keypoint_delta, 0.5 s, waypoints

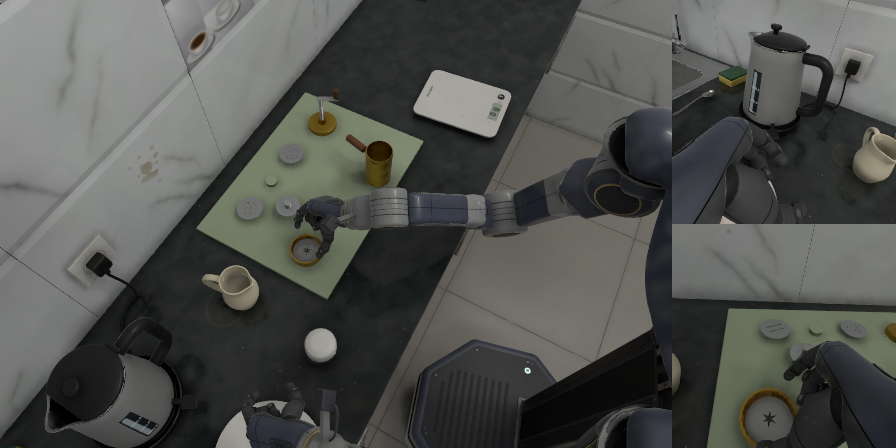R -85 916 480, -40 88 -25, -56 -2 83, 47, tips 15 4 124, 15 89 126, 6 43 72, -9 41 63, -22 40 57. L -129 830 148, -14 71 69, 98 0 21, 26, tips 15 -19 124, 15 -75 125, 6 -44 74, -10 -40 66, -22 -39 60. Base. Camera 1881, -3 87 49, 100 3 0

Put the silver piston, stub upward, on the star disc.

R504491504497500503502500496t500503500i500499500m500500502r500499503l501499503 L500500500504500501495500499t500500500i500500500m500500500r500500500l501500500 B500500500
